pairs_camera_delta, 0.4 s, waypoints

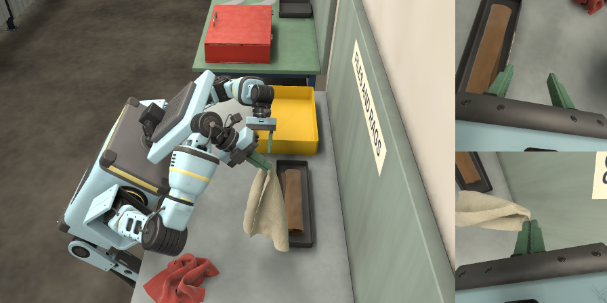R 106 40 1250, 78 53 34, 62 -55 -57, 2. L 121 -7 1685, -4 100 1, -100 -4 7, 59. Base. Camera 1276, -3 -76 -65

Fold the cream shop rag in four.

R: position x=-2 y=-27 z=+28 rotation rx=-0.5 ry=+0.7 rz=-1.9 grip=-2 | L: position x=+0 y=+0 z=+0 | base forward=+0 left=+0 turn_left=+0.0
